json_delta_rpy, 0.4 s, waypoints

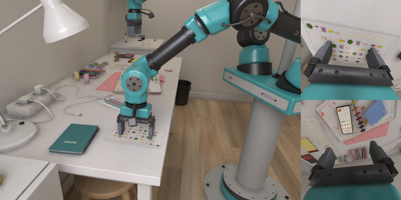R 649 -398 267, 0 0 -100, 54 84 0, 94. L 782 207 13, 0 0 -100, 87 -49 0, 94. Camera 928 835 420, -27 -87 -41, -96 28 2

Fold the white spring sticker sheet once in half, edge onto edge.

{"right": {"position": {"x": 0.3, "y": 0.0, "z": -0.2}}, "left": {"position": {"x": -0.2, "y": 0.0, "z": -7.9}, "rotation": {"roll": -0.3, "pitch": 0.1, "yaw": 0.4}, "grip": 0.83}}
